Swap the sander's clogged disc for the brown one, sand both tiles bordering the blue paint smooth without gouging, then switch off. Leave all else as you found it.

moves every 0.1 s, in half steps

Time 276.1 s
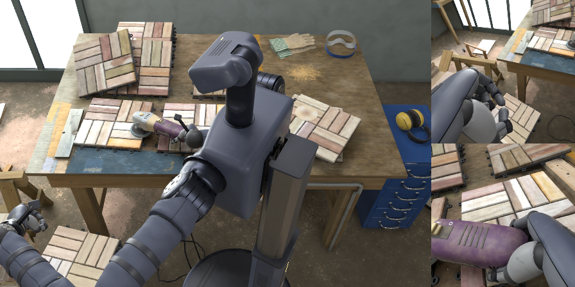C549 R462829547437573526551514585037t513513627i519573625m504558626r488558622l472560609e559790516 L376766406535588531566500425000t518463606i519444608m506456574r490460566l479461560e437718324

R519454494508502515500
R502460500509500513500
hold
Rt505521499
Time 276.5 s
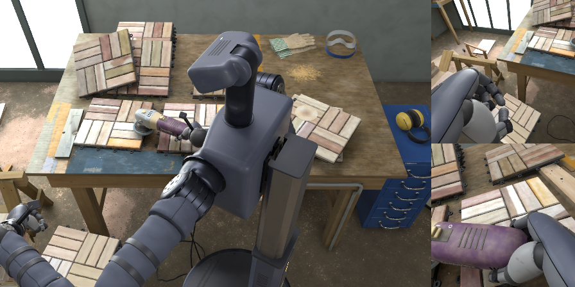C549 R464824547435571528551514585037t511513627i519573625m503558626r488558622l472560609e562789515 L376766406535588531566500425000t518463606i519444608m506456574r490460566l479461560e437718324

hold
hold
hold
Rt507521499
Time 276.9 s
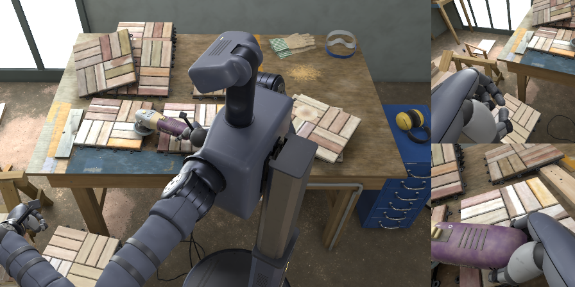C549 R464824547435571528551513585037t511513627i519573625m503558626r488558622l472560609e562789515 L376766406535588531566500425000t518463606i519444608m506456574r490460566l479461560e437718324

hold
hold
hold
hold
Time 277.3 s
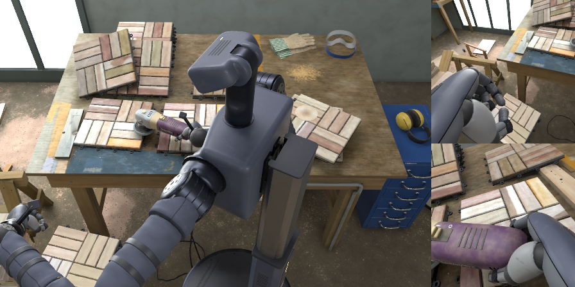C549 R464824547435571528551513585038t512513627i519573625m503558626r488558622l473560609e562789515 L376766406535588531566500425000t518463606i519444608m506456574r490460566l479461560e437718324

hold
hold
hold
hold
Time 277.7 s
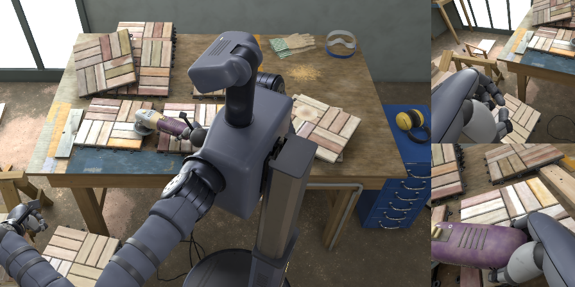C549 R464824547435571528551513585038t512513627i519573625m503558626r488558622l473560609e562789515 L376766406535588531566500425000t518463606i519444608m506456574r490460566l479461560e437718324

Rt508521499
hold
hold
hold
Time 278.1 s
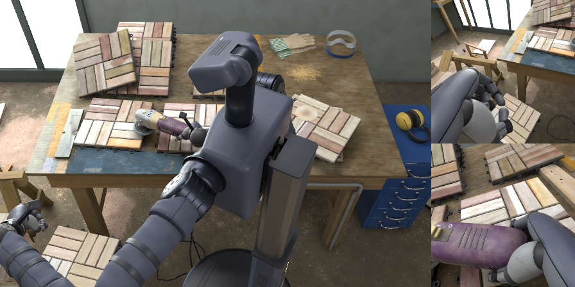C549 R464824547435571528551513585038t512513627i519573625m504558626r488558622l473560609e562789515 L376766406535588531566500425000t518463606i519444608m506456574r490460566l479461560e437718324

hold
hold
hold
hold
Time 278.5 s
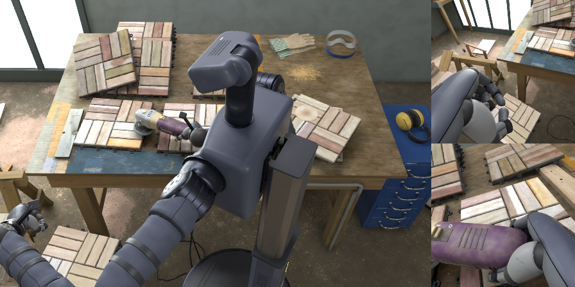C549 R464824547435571528551513585038t512513627i519573625m504558626r488558622l473560609e562789515 L376766406535588531566500425000t518463606i519444608m506456574r490460566l479461560e437718324

hold
hold
Rt509521499
hold
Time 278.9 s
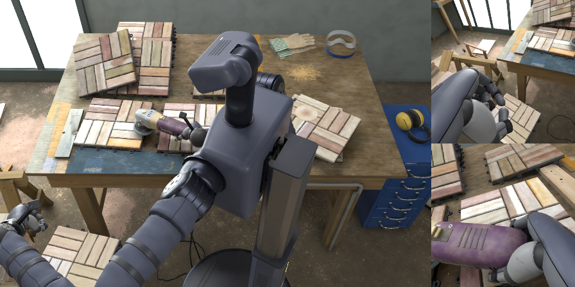C549 R464824547435571528551513585038t512513627i519573625m504558626r488558622l473560609e562789515 L376766406535588531566500425000t518463606i519444608m506456574r490460566l479461560e437718324

hold
hold
hold
hold
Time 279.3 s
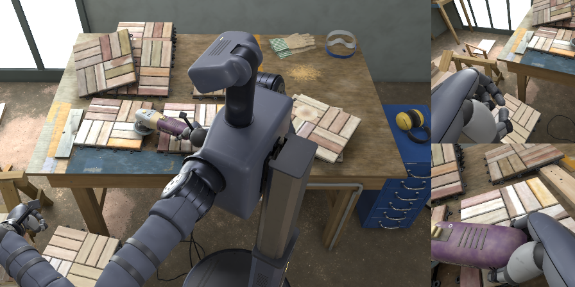C549 R464824547435571528551513585038t513513627i519573625m504558626r488558622l473561609e562789515 L376766406535588531566500425000t518463606i519444608m506456574r490460566l479461560e437718324

hold
hold
hold
hold
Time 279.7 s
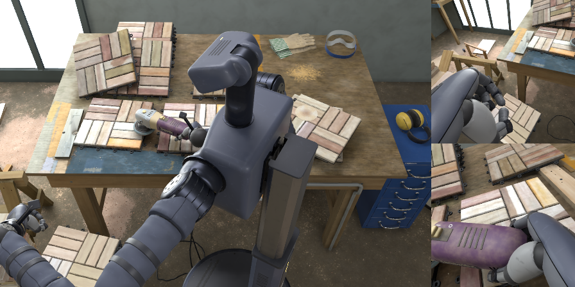C549 R464824547435571528551513585038t513513627i519573625m504558626r488558622l473561609e562789515 L376766406535588531566500425000t518463606i519444608m506456574r490460566l479461560e437718324

hold
hold
hold
hold
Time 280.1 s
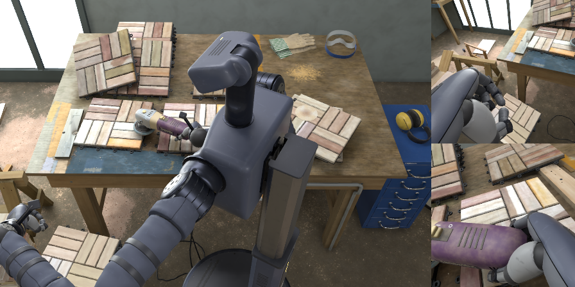C549 R464824547435571528551513585038t513513627i519573625m504558626r488558622l473561609e562789515 L376766406535588531566500425000t518463606i519444608m506456574r490460566l479461560e437718324

hold
hold
hold
hold
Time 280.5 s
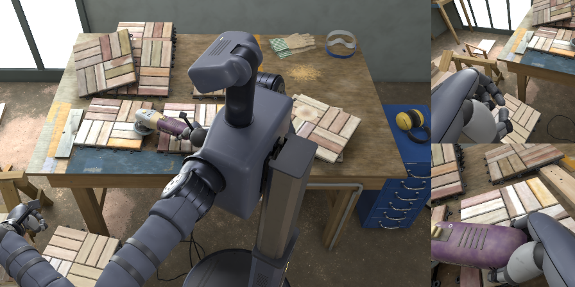C549 R464824547435571528551513585038t513513627i519573625m504558626r488558622l473561609e562789515 L376766406535588531566500425000t518463606i519444608m506456574r490460566l479461560e437718324

Rt510521499
hold
hold
R502504498503500506500e498496504
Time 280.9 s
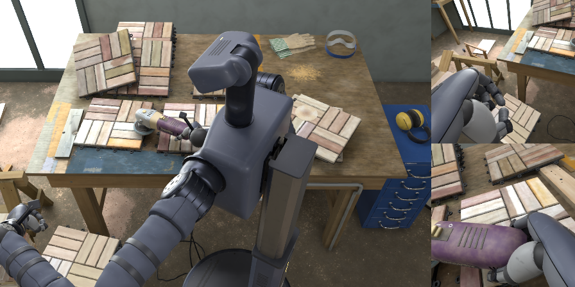C549 R464824547435571528551513585038t513513627i519573625m504558626r488558622l473561609e562789515 L376766406535588531566500425000t518463606i519444608m506456574r490460566l479461560e437718324

R500524498502500502500
R480524502500496500500
R447508506500494502500
R426496511504494502500
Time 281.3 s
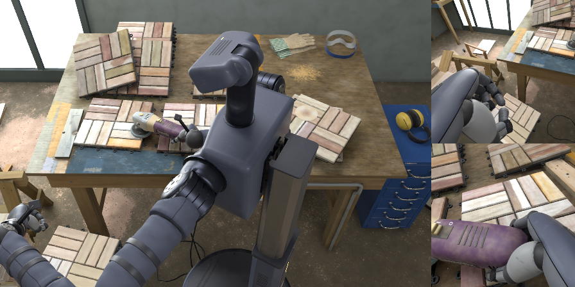C549 R458829547437573525550514585037t515513627i519573625m504558626r488558622l473561609e556791516 L376766406535588531566500425000t518463606i519444608m506456574r490460566l479461560e437718324

R422494513504492502500e424510513
R422492515504492504500t506521498e425504517
R422492513504492504500
R424494513504492504500
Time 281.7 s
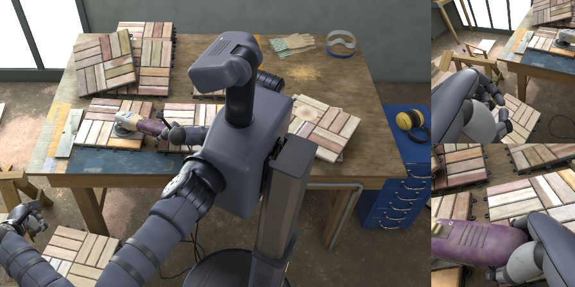C549 R440829550436574522545513588037t515513627i519573625m504558626r488558622l473561609e540792518 L376766406535588531566500425000t518463606i519444608m506456574r490460566l479461560e437718324

R422492513504494504500
R420492513504494504500
R420492513504492504500t505520499e422486511
R420492513504492504500e422482513
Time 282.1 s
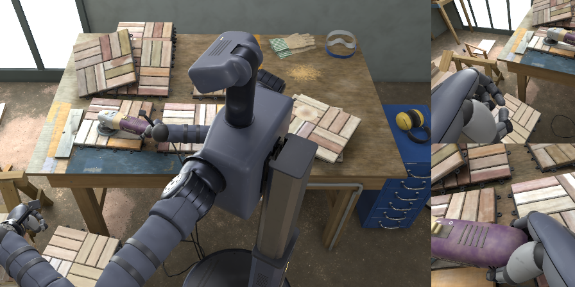C549 R422829553435574519541513590037t515514627i519573625m504558626r488558622l473560609e524791519 L376766406535588531566500425000t518463606i519444608m506456574r490460566l479461560e437718324

R422492513502492504500
R422492513502492504500
R422492513504492504500t504521499
R420492513504492504500
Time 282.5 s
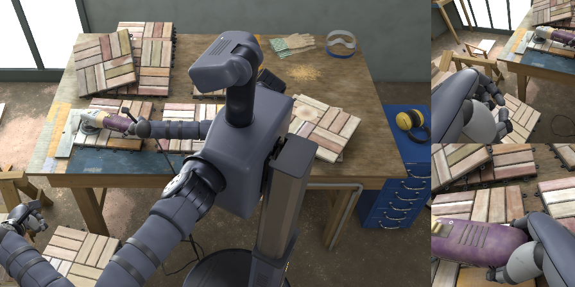C549 R405829557434574516536513592037t516513627i519573625m504558626r488558622l473560609e507786519 L376766406535588531566500425000t518463606i519444608m506456574r490460566l479461560e437718324

R420492511504492504500
R464490502
R530490485502500504500t502521498e525514507
R577492475502506504500e568534508
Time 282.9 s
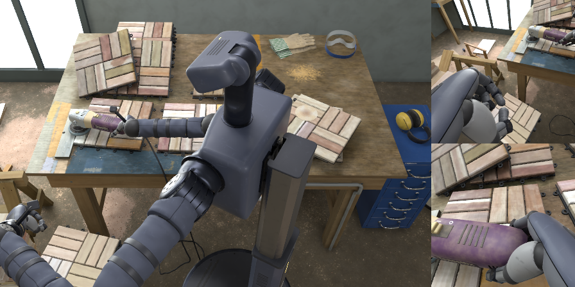C549 R397829557434574514534513593037t516513627i519573625m504558626r488558622l473561609e500783519 L375766406535588531566500425000t518463606i519444608m506456574r490460566l479461560e437718324

R590492472504506504500e574538501
R588492472504506504500e573534494
R584492474502506504500e571528492
R581494475502506504500
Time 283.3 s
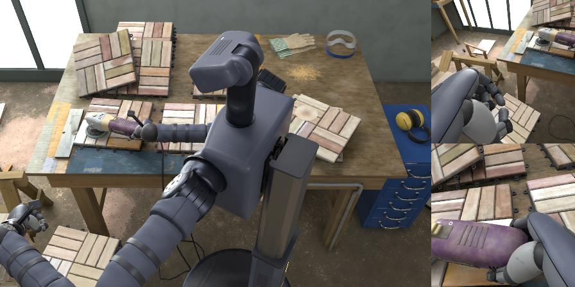C549 R416829551435574517539513591037t515513627i519573625m504558626r488558622l472560609e517790518 L376766406535588531566500425000t518463606i519444608m506456574r490460566l479461560e437718324

R583494476504508504500
R585492476504508504500
R585492476504508504500e563508493
R583494476504508504500
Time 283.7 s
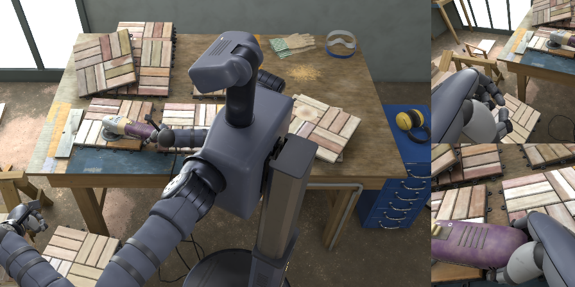C549 R433829545435574520543514589037t514513627i519572625m504557626r488558622l472560609e533793516 L376766406535588531566500425000t518463606i519444608m506456574r490460566l479461560e437718324

R581494475504508504500
R583492476504508502500
R583492476504508502500e562494489
R583494476504508504500e562490489
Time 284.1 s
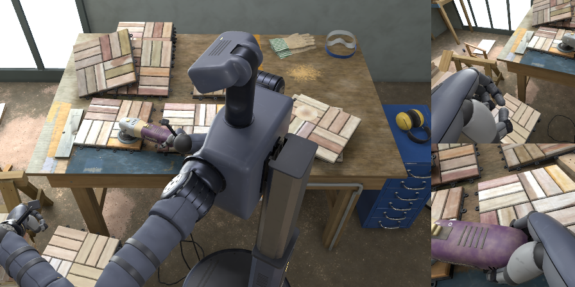C549 R451829540436574523548514587037t514513627i519572625m504557626r488558622l472560609e549793513 L376766406535588531566500425000t518463606i519444608m506456574r490460566l479461560e437718324

R583494476504508504500e562488485
R542492485
R476494501504500502500
R428494510504496502500
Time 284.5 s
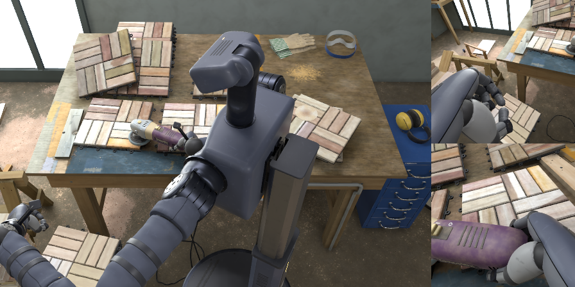C549 R458829537437573525550514586037t514513627i519572625m504557626r488558622l472560609e555792511 L377765406535588531566500425000t518463606i519444608m506456574r490460566l479461560e437718324

R416492512504494502500e421510507
R418492511504492502500e420506511
R420492511504492504500t502521498i501481495e423502507
R424494511504494504500
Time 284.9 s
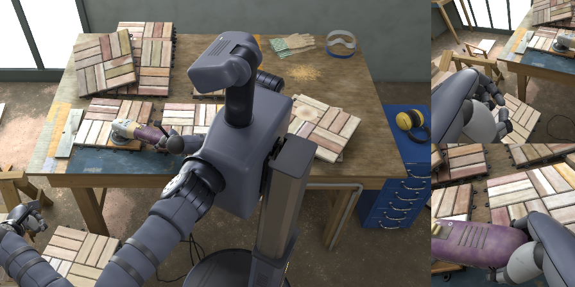C549 R439829539436574522545513588037t514513627i520572625m504557625r488558622l472560609e538794513 L376766406535588531566500425000t518463606i519444608m506456574r490460566l479461560e437718324

R424494511504494504500
R422492511504492504500
R420492511504492502500e423488507
R418492509502492502500e420484509
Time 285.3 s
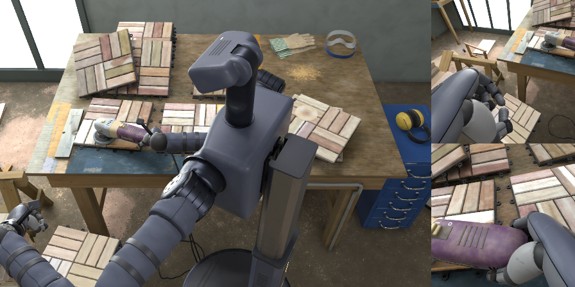C549 R421829542435574519541513590036t514513627i520572625m504557625r488558622l472560609e522792513 L376766406535588531566500425000t518463606i519444608m506456574r490460566l479461560e437718324

R420492509502492504500
R422492511504492504500
R422492511504494504500
R420492509504494504500
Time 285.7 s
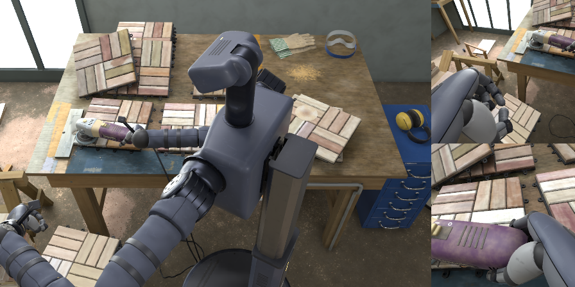C549 R403829544434574516536513592036t514513627i520572625m504557625r488558622l472560609e506788513 L376766406535588531566500425000t518463606i519444608m506456574r490460566l479461560e437718324

R420492509502492504500
R464490500
R532490486502502504500e523514507
R579492475504506504500e564534505
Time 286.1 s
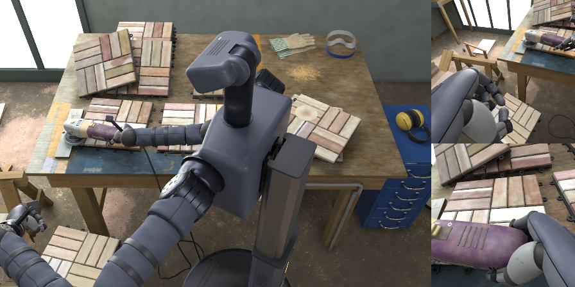C549 R395829544434574514534513593037t514513627i520572625m504557625r488558622l472560609e499785513 L375766406535588531566500425000t518463606i519444608m506456574r490460566l479461560e437718324

R592492472503506506500e573538498
R588494472501506506500e571534492
R584492474502508504500
R582492473504508504500
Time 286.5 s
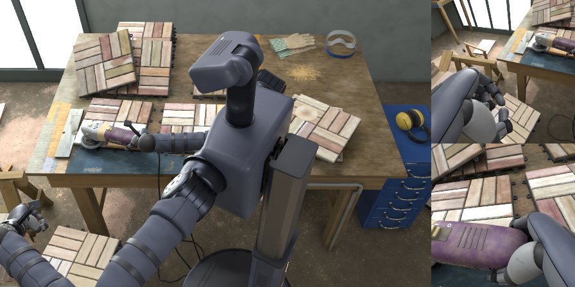C549 R414829538435574517539513591037t513512627i520571625m504556625r488558622l472560609e516792512 L376766406535588531566500425000t518463606i519444608m506456574r490460566l479461560e437718324

R584492474504508504500
R586490474502508504500e563512491
R586492474502508504500t505522499i500483496
R585492476504508504500
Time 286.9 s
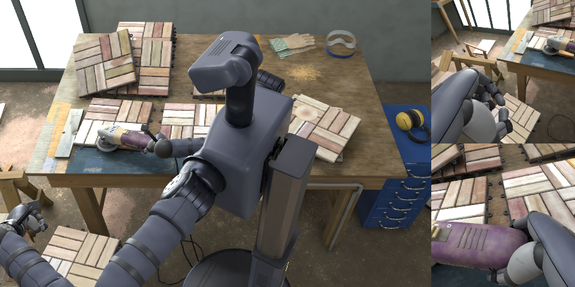C549 R432829532435574520543513590037t513512627i520571625m504556625r488558622l472560609e531795509 L376766406535588531566500425000t518463606i519444608m506456574r490460566l479461560e437718324

R584492474504510504500
R584492474504510504500e560500487
R584492474502510504500e559496491
R583492476502508504500
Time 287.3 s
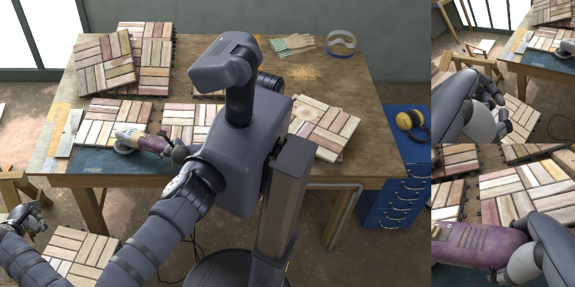C549 R449829526437574524548513587037t513512627i520571625m504556625r488558622l472560609e546795507 L376766406535588531566500425000t518463606i519444608m506456574r490460566l479461560e437718324

R584492474504508504500
R563480479505508509500
R529460491506506515500
R506458499508502515500e504496504
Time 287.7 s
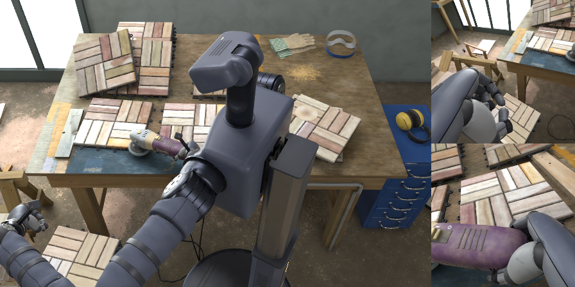C549 R462826522436572527551514585038t512512627i519572626m504557625r488558622l472560609e558793504 L376766406535588531566500425000t518463606i519444608m506456574r490460566l479461560e437718324

R498472500t508522499e497498508
Re498498502
hold
hold
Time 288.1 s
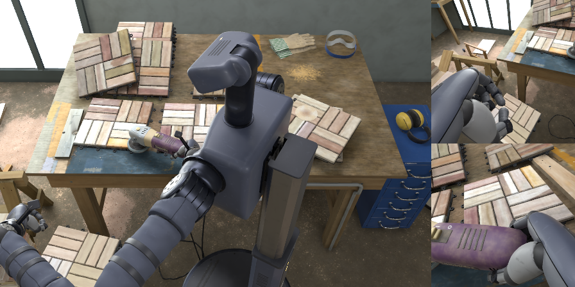C549 R462823523435571528551513585038t512512627i519572626m504557626r488558622l473560609e557793505 L376766406535588531566500425000t518463606i519444608m506456574r490460566l479461560e437718324

hold
hold
hold
hold
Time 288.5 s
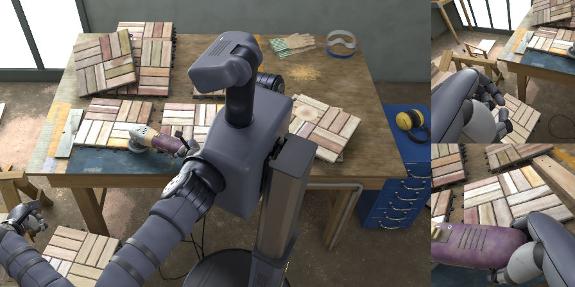C549 R462823523435571528551513585038t512512627i519572626m504557626r488558622l473560609e557793505 L376766406535588531566500425000t518463606i519444608m506456574r490460566l479461560e437718324

hold
R504490498t509522499i500481495
hold
hold
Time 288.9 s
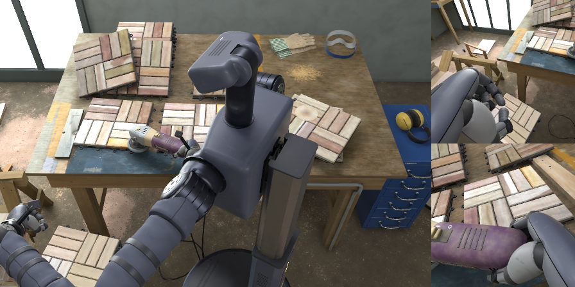C549 R462823523435570528551513585038t513513627i519572626m504557626r488558622l473560609e557793505 L376766406535588531566500425000t518463606i519444608m506456574r490460566l479461560e437718324

hold
hold
hold
hold
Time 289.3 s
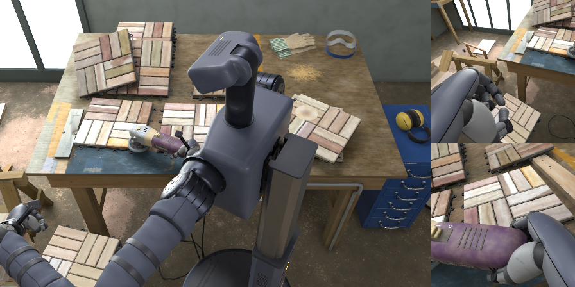C549 R462823523435571528551513585038t513513627i519573626m503558626r488558622l473560609e557793505 L376766406535588531566500425000t518463606i519444608m506456574r490460566l479461560e437718324

hold
hold
hold
hold
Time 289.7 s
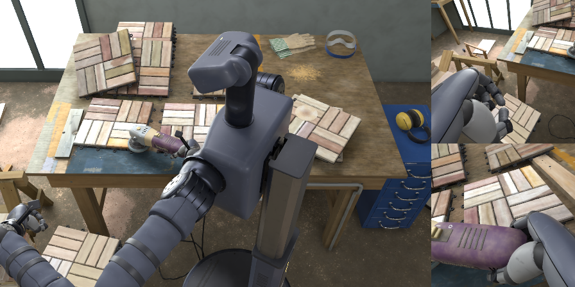C549 R462823523435571528551513585038t513513627i519573626m503558626r488558622l473560609e557793505 L376766406535588531566500425000t518463606i519444608m506456574r490460566l479461560e437718324

hold
hold
hold
hold
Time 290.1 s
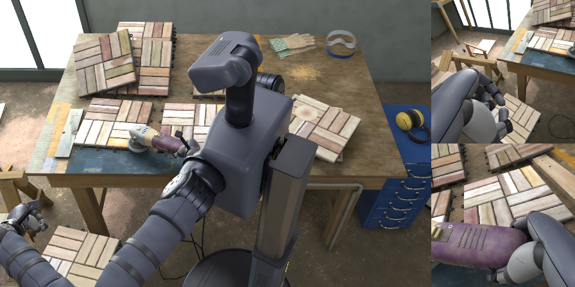C549 R462823523435571528551513585038t513513627i519573626m503558626r488558622l473560609e557793505 L376766406535588531566500425000t518463606i519444608m506456574r490460566l479461560e437718324

hold
hold
hold
hold
